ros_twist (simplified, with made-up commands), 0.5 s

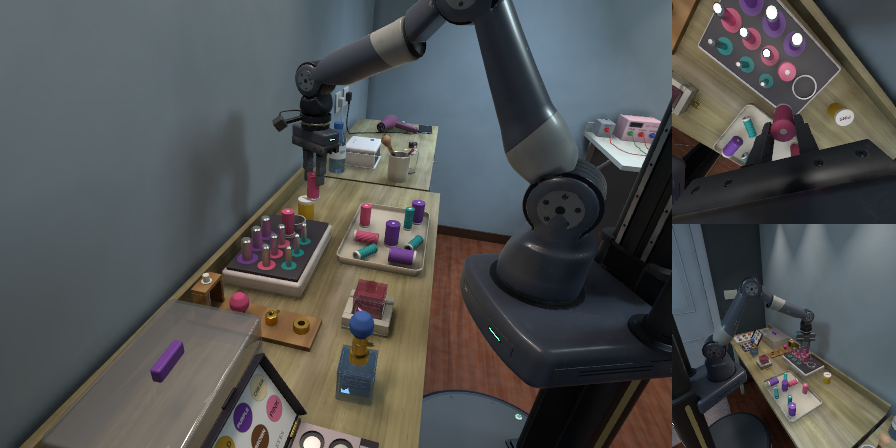R 449 -332 989, 0 -1 -100, 59 -81 1, 30. Base. Camera 527 545 1344, -13 -87 -48, -99 13 4

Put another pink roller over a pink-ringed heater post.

twist: {linear: {x: 0.143, y: 0.110, z: 0.000}, angular: {x: 0.00, y: 0.01, z: 0.07}}
gripper: {position: 0.021}
cmd_vel: {linear: {x: 0.000, y: 0.000}, angular: {z: 0.000}}
